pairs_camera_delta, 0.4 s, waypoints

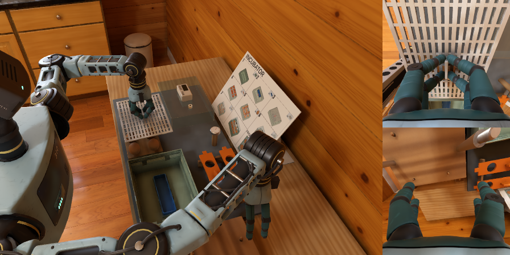R 150 211 802, 0 74 68, -12 -67 73, 112, tips 19 -66 131, 19 66 131, -19 66 131, -19 -66 131. L -191 -58 1232, 1 71 71, 96 -21 20, 0, tips 19 8 130, 19 -8 130, -19 -8 130, -19 8 130. Base. Camera 925, 0 -74 -68

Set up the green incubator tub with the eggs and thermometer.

R: position x=+0 y=+0 z=+0 rotation rx=+0.1 ry=+0.0 rz=+0.0 | L: position x=+53 y=+106 z=-120 rotation rx=+1.1 ry=+0.6 rz=-0.6 thumb thumb_x=+0 thumb_y=-14 thumb_z=-7 index index_x=+0 index_y=+23 index_z=-13 middle middle_x=+0 middle_y=+22 middle_z=-13 ring ring_x=+0 ring_y=-23 ring_z=-13 | base forward=+0 left=+0 turn_left=+0.0
